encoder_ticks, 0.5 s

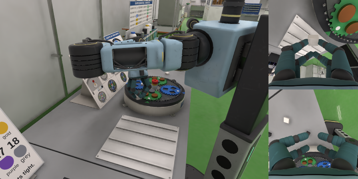R joints 73 80 -70 125 -91 95 38, 383 -309 155, 0 0 -100, -99 -11 0, 19, tips 19 -17 109, 19 18 109, -19 17 109, -19 -17 109. L joints 85 66 -93 137 -81 98 -33, 261 218 120, -32 10 -94, -27 -96 -1, 20, tips 19 18 130, 19 -18 131, -19 -6 126, -19 6 126. Torso joints 680. Base. Camera -222 680 503, 66 -58 -47, -65 -76 3
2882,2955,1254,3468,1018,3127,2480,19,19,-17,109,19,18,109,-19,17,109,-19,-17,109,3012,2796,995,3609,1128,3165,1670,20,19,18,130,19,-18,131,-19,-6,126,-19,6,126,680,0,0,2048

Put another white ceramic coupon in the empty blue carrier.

2881,2957,1254,3470,1018,3125,2480,19,19,-18,109,19,18,109,-19,17,109,-19,-18,109,3017,2395,1011,3510,1179,3130,1879,5,19,0,123,19,9,118,-19,6,120,-19,-7,120,680,0,0,2048
